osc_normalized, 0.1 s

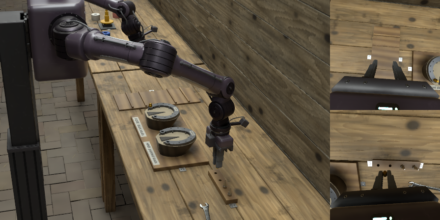R 534 -346 79, 0 0 -100, 13 -99 0, 12. L 459 347 170, 43 0 -90, 0 -100 1, 44. Camera -25 -1727 1029, 23 86 -45, 97 -25 2

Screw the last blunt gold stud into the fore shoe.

[-0.040, 0.113, 0.079, 0.001, -0.003, 0.111, 1.00, 0.000, 0.000, 0.000, 0.000, 0.000, 0.000, 0.21]
